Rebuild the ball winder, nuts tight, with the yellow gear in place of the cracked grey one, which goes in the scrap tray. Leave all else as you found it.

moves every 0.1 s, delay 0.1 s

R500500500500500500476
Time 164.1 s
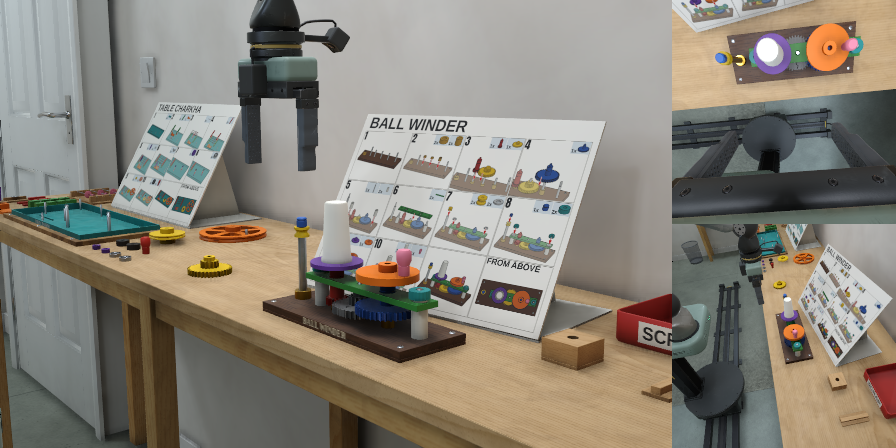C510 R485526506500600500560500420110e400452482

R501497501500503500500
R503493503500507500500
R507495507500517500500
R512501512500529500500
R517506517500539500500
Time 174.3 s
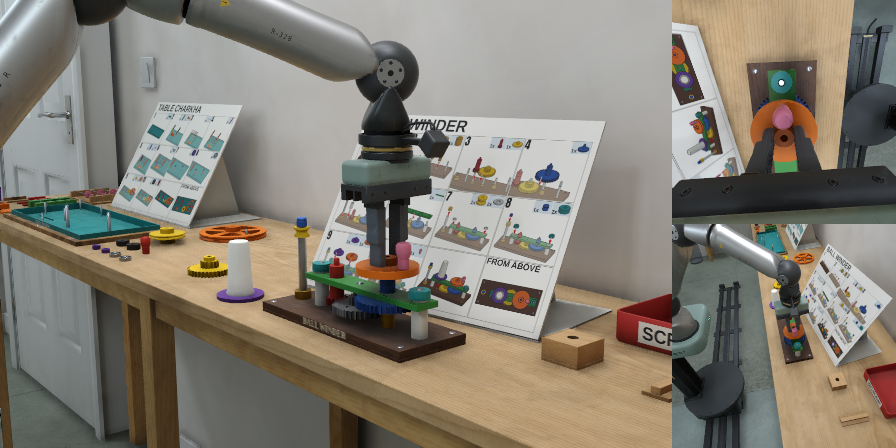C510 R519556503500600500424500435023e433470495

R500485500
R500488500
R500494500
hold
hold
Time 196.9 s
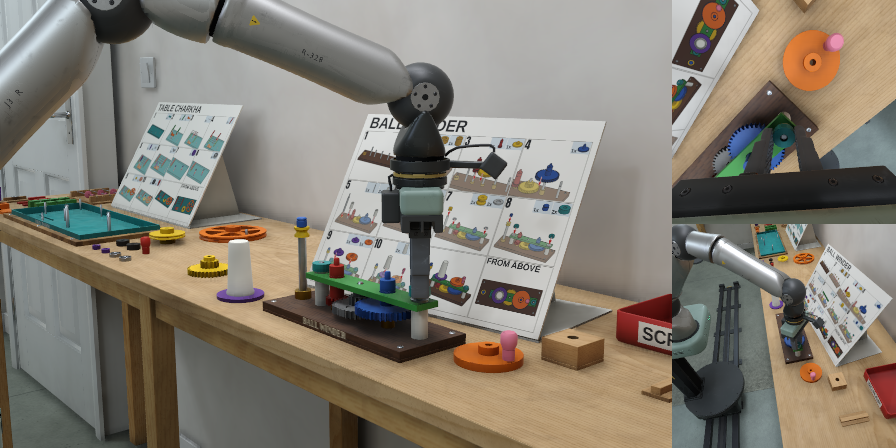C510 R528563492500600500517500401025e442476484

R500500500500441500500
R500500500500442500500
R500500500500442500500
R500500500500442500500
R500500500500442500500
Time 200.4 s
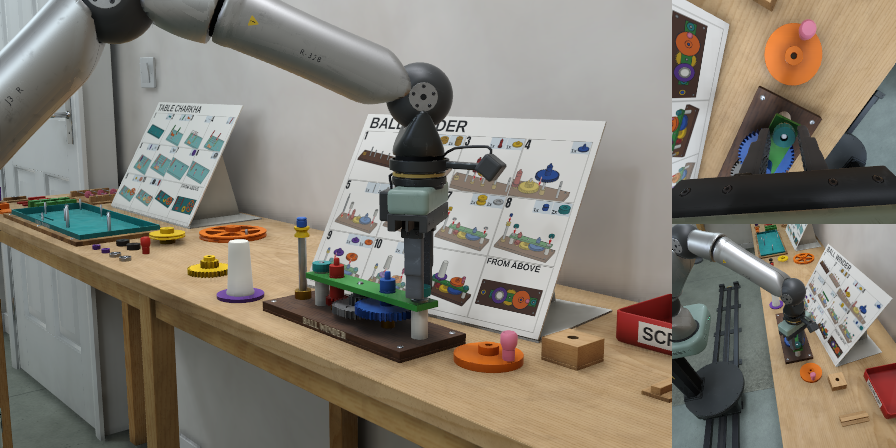C510 R528563492500600500446500416032e441476490

R500500500500558500500
R500500500500558500500
R500500500500558500500
R500500500500558500500
R500500500500558500500
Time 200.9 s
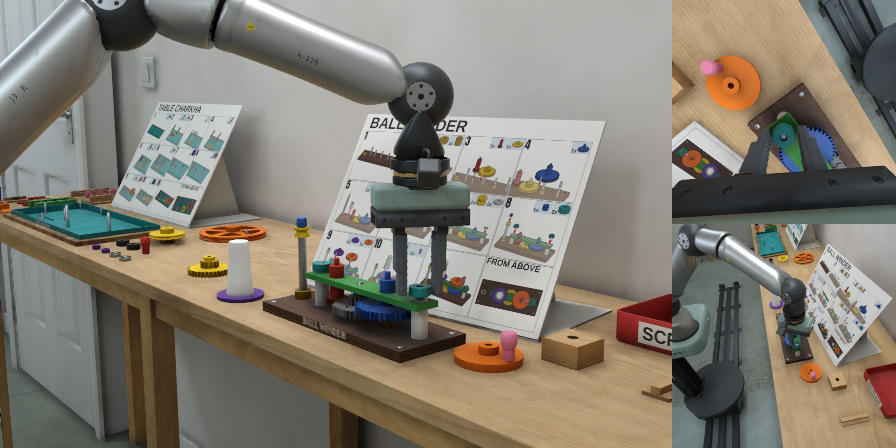C510 R528563492500600500403500523032e441479498

R500500500500550500481
R500500500500508500500
R500501500500464500500
R500501500500445500500
R500501500500442500500
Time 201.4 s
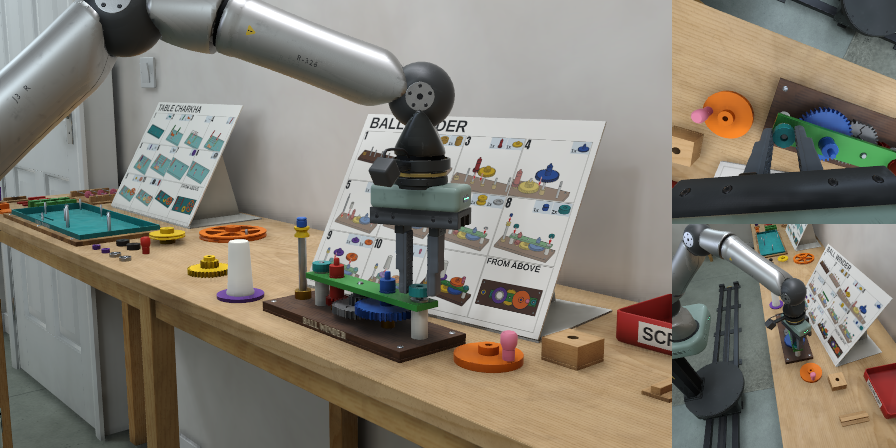C510 R528563492500600500401500516025e441478498

R500501500500441500500
R500501500500441500500
R500501500501442500500
R500501500500442500500
R500501500500442500500
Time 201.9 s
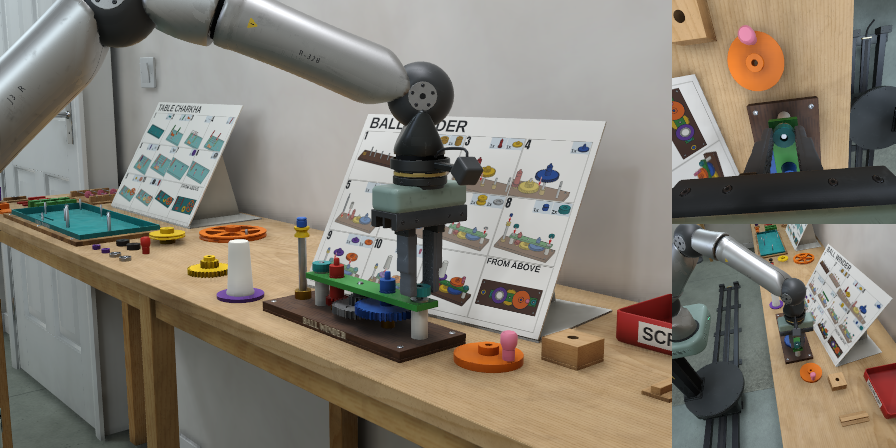C510 R528563492500600500434500425025e442476490

R500501500500441500500
R500501500500441500500
R500501500500442501500
R500501500500442500500
R500501500500442500500
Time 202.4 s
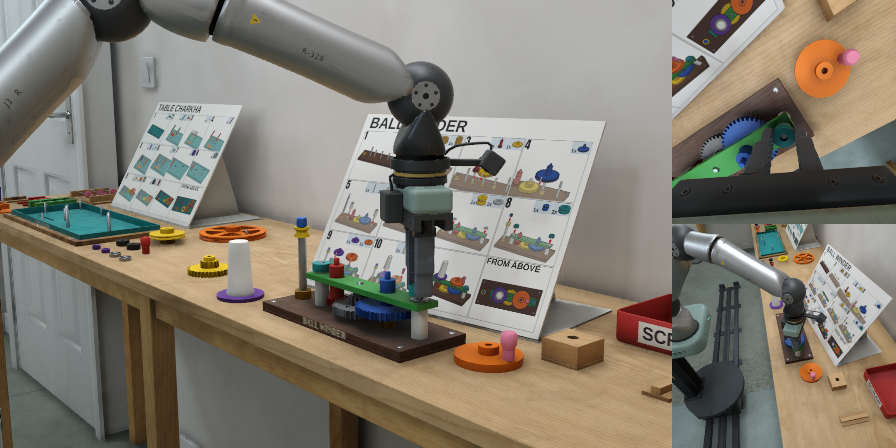C510 R528563492500600500549500413025e442476482

R500501500500442500500
R500501500500442500500
R500501500500442500500
R500501500500442500500
R500501500500442500500
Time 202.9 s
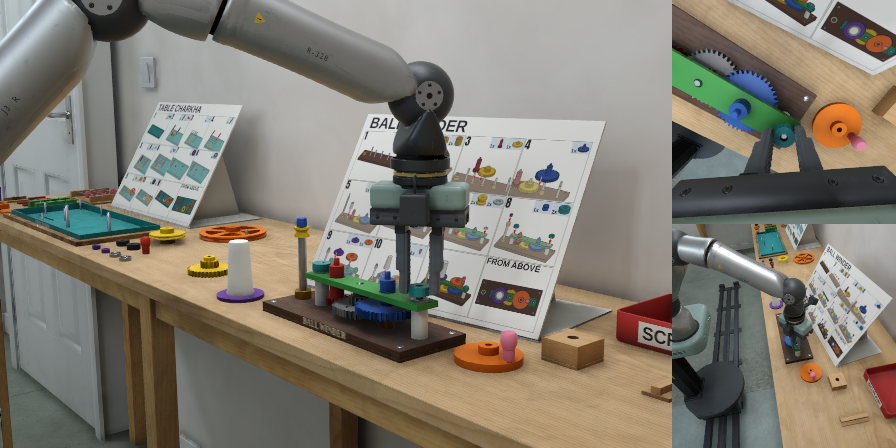C510 R528563492500600500600500495025e443476474

R500501500500442500500
R500500500500442500500
R499499500500442500500e503504483
R500498500500442500500
R500498500500446500500
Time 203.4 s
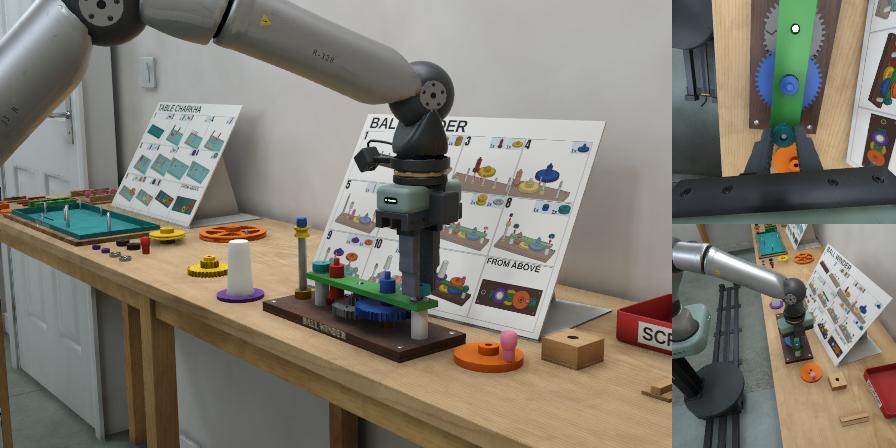C510 R528562492500600500548500588025e445478466

R500499500500467500500
R500500500500489500500
hold
hold
R500493501500503500500
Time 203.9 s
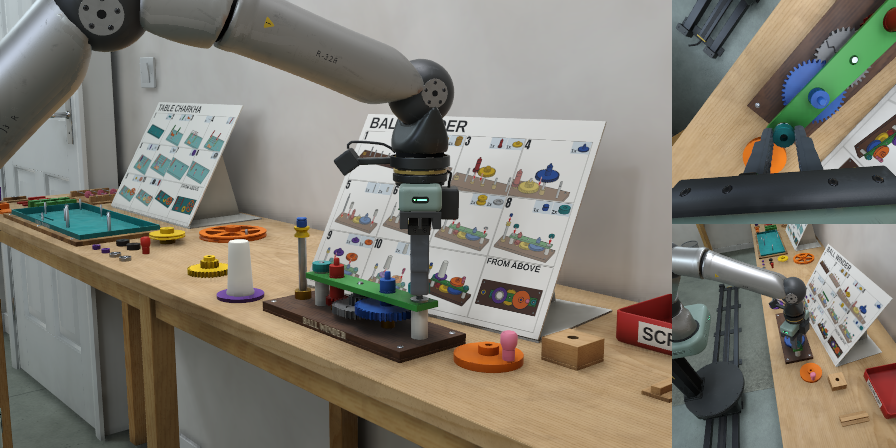C510 R528562492500600500509500600025e445479464

R501486502500507500500
R502487506500517500500
R503493510500528500500
R504498514500537500500
R505501516500543500500
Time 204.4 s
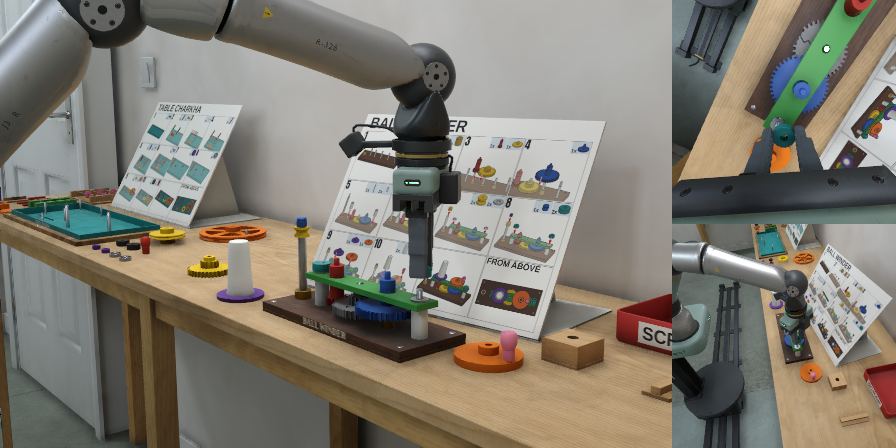C510 R529557495500600500541500591025e445478469

R505505516500545500500
R505507516500546500500
R505508517500547500500
R506508517500547500500
R505510516500547500500
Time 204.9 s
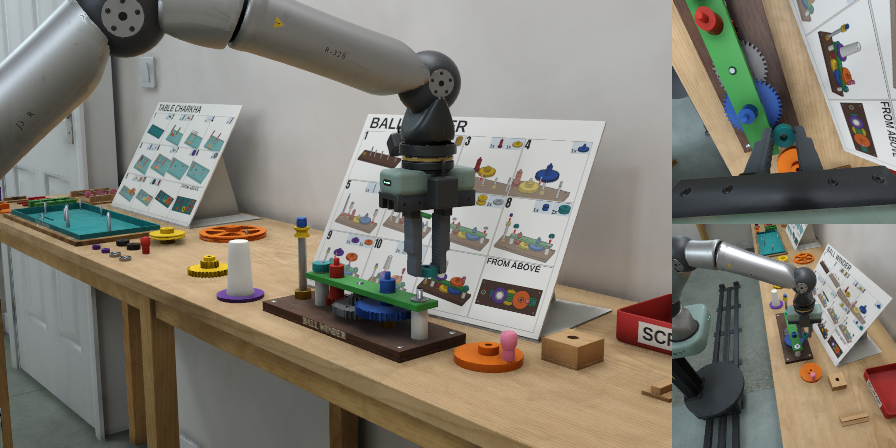C510 R532560504500600500597500526025e448481480

R505513516500546500500
R505517516500545500500
R505522516500544500500
R504527513500536500500
R503530509500526500500
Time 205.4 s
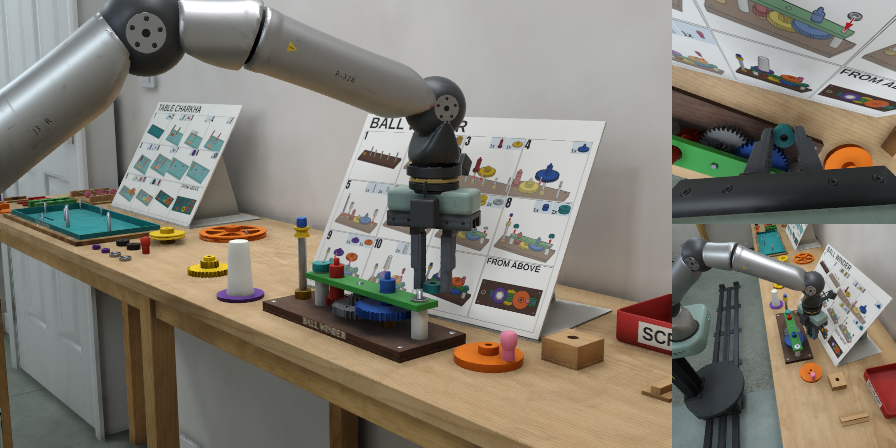C510 R535571514500600500580500440025e451487490

R502526504500514500500
R500518502
R500508500
hold
R500501500500500500500
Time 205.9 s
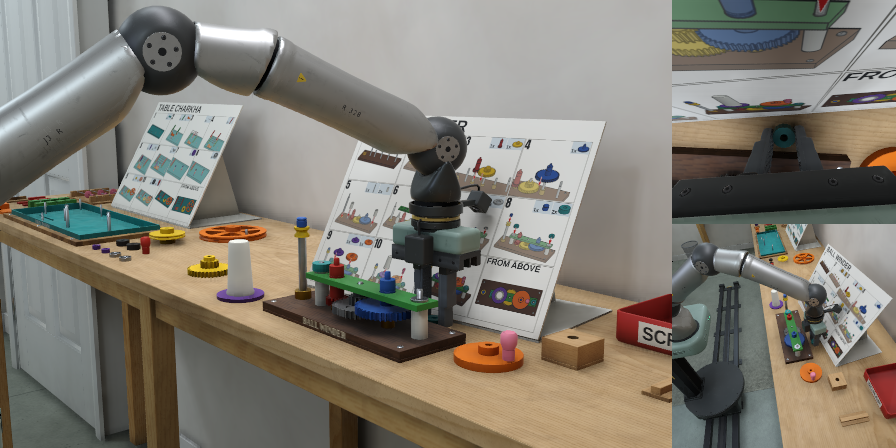C510 R535579515500600500571500430025e453490491

hold
R500501500500501500511
hold
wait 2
R500498500
R499489500500502500500
